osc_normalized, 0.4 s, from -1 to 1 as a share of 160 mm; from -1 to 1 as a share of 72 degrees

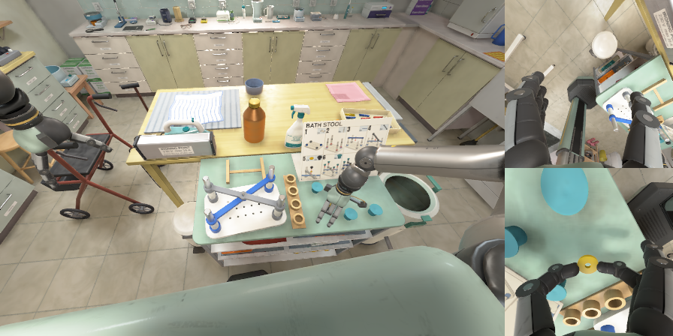R 392 -396 49, 0 0 -100, -78 63 0, 24, tips 0 -23 129, 23 82 143, 0 19 131, -23 91 138. L 517 428 365, -1 0 -100, 65 -76 -1, 126, tips 0 76 145, 23 -74 147, 0 -74 147, -23 -74 147. Base. Camera 128 -12 763, 59 -10 -80, -16 -99 0

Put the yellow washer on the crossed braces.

[0.039, 0.205, 0.423, 0.003, 0.003, 0.037, 0.85, 0.000, 0.000, 0.000, 0.000, 0.000, 0.000, 0.000, 0.000, 0.000, 0.000, 0.000, 0.000, 0.000, 0.000, 0.000, 0.000, 0.000, 0.000, -1.00, 0.000, 0.000, 0.000, 0.000, 0.000, 0.000, 0.000, 0.000, 0.000, 0.000, 0.000, 0.000, 0.000, 0.000, 0.000]
